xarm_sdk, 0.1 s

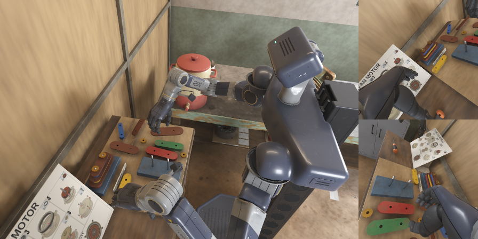R 463 -73 160, -1 0 -100, 49 87 0, 46, tips 15 16 124, 21 77 125, 4 77 126, -12 78 122, -27 79 109. L 439 328 215, 0 0 -100, -94 34 0, 96, tips 15 12 123, 21 -106 124, 4 -106 125, -13 -107 122, -28 -104 102. Base. Camera 269 640 912, 12 -72 -69, -98 -20 4
right.set_servo_cartesian([462.8, -72.8, 160.2, -179.8, -0.2, 150.7])
right.set_gripper_position(405)
right.move_thumb(15.0, 16.4, 124.0)
right.move_index(21.0, 77.3, 125.1)
right.move_middle(4.1, 77.0, 125.7)
right.move_ring(-12.4, 77.5, 121.7)
right.move_little(-27.3, 79.2, 109.1)
left.set_servo_cartesian([439.0, 328.4, 215.5, 179.9, -0.1, -109.7])
left.set_gripper_position(850)
left.move_thumb(15.1, 12.0, 123.1)
left.move_index(21.1, -105.7, 124.2)
left.move_middle(4.0, -106.2, 125.3)
left.move_ring(-12.5, -106.9, 121.5)
left.move_little(-28.1, -104.4, 102.2)
base.move(0.0, 0.0, 0.0)

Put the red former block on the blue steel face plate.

right.set_servo_cartesian([460.4, -52.4, 150.7, -179.7, -0.3, 159.2])
right.set_gripper_position(408)
right.move_thumb(15.2, 16.0, 124.0)
right.move_index(20.9, 77.5, 125.1)
right.move_middle(4.1, 76.8, 125.8)
right.move_ring(-12.5, 77.3, 121.7)
right.move_little(-27.4, 79.8, 108.8)
left.set_servo_cartesian([439.1, 328.0, 215.4, 179.9, -0.2, -109.6])
base.move(-0.2, 0.1, 0.0)
